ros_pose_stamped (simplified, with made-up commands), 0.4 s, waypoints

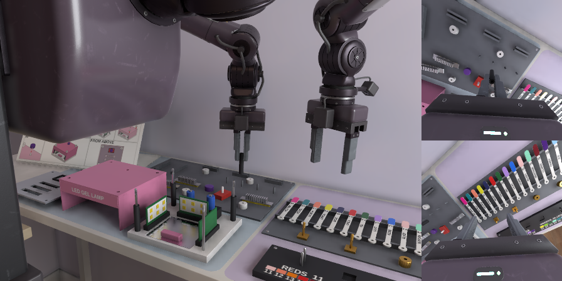R 475 -238 142, 0 1 -100, -41 -91 -1, 67. L 543 2 92, 0 0 -100, 41 -91 0, 10. Base. Camera -236 -415 375, 81 53 -27, 55 -83 1
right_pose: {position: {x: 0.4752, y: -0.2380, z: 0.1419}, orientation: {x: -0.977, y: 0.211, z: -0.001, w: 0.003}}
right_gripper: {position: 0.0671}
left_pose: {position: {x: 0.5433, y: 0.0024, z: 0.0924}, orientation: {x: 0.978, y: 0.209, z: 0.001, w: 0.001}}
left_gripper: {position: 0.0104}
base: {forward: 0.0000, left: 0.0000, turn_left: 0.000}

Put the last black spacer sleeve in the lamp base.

right_pose: {position: {x: 0.4752, y: -0.2381, z: 0.1420}, orientation: {x: -0.977, y: 0.212, z: -0.001, w: 0.002}}
left_pose: {position: {x: 0.4072, y: -0.0369, z: 0.1557}, orientation: {x: 0.967, y: 0.256, z: -0.003, w: 0.002}}
left_gripper: {position: 0.0000}
base: {forward: -0.0001, left: -0.0001, turn_left: 0.000}
